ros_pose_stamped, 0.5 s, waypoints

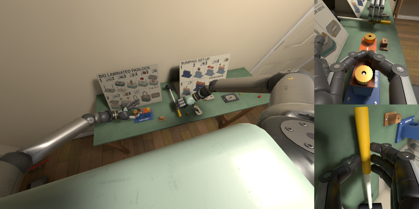R 465 -288 891, 7 71 -70, 2 70 72, 12, tips 0 -17 144, 23 13 146, 0 13 146, -23 13 146. L 483 -2 953, 7 -96 -29, -100 -7 -3, 0, tips 0 8 144, 23 -78 145, 0 -6 146, -23 -84 143. Base. Head -16 58. Camera 121 -21 1600, 50 -15 -85, -28 -96 0
right_pose: {position: {x: 0.4646, y: -0.2880, z: 0.8914}, orientation: {x: 0.024, y: 0.921, z: 0.388, w: 0.027}}
right_gripper: {position: 0.0121}
right_thumb: {thumb_x: 0.0000, thumb_y: -0.0168, thumb_z: 0.1438}
right_index: {index_x: 0.0230, index_y: 0.0132, index_z: 0.1456}
right_middle: {middle_x: 0.0000, middle_y: 0.0130, middle_z: 0.1463}
right_ring: {ring_x: -0.0230, ring_y: 0.0130, ring_z: 0.1463}
left_pose: {position: {x: 0.4828, y: -0.0019, z: 0.9529}, orientation: {x: 0.578, y: -0.556, z: 0.445, w: 0.398}}
left_gripper: {position: 0.0000}
left_thumb: {thumb_x: 0.0000, thumb_y: 0.0079, thumb_z: 0.1438}
left_index: {index_x: 0.0230, index_y: -0.0778, index_z: 0.1452}
left_middle: {middle_x: 0.0000, middle_y: -0.0056, middle_z: 0.1464}
left_ring: {ring_x: -0.0230, ring_y: -0.0836, ring_z: 0.1434}
base: {forward: 0.0000, left: 0.0000, turn_left: 0.000}
head: {pan: -0.286, tilt: 1.021}

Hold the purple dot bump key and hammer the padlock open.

right_pose: {position: {x: 0.4652, y: -0.3021, z: 0.9127}, orientation: {x: 0.048, y: 0.830, z: 0.555, w: -0.011}}
right_gripper: {position: 0.0000}
right_thumb: {thumb_x: 0.0000, thumb_y: 0.0030, thumb_z: 0.1348}
right_index: {index_x: 0.0230, index_y: 0.0029, index_z: 0.1414}
right_middle: {middle_x: 0.0000, middle_y: 0.0012, middle_z: 0.1419}
right_ring: {ring_x: -0.0230, ring_y: 0.0014, ring_z: 0.1419}
left_pose: {position: {x: 0.4827, y: -0.0019, z: 0.9531}, orientation: {x: 0.578, y: -0.555, z: 0.445, w: 0.399}}
left_thumb: {thumb_x: 0.0000, thumb_y: -0.0065, thumb_z: 0.1367}
left_index: {index_x: 0.0230, index_y: -0.0775, index_z: 0.1453}
left_middle: {middle_x: 0.0000, middle_y: 0.0164, middle_z: 0.1335}
left_ring: {ring_x: -0.0230, ring_y: -0.0878, ring_z: 0.1407}
base: {forward: 0.0001, left: 0.0000, turn_left: 0.000}
head: {pan: -0.284, tilt: 1.019}
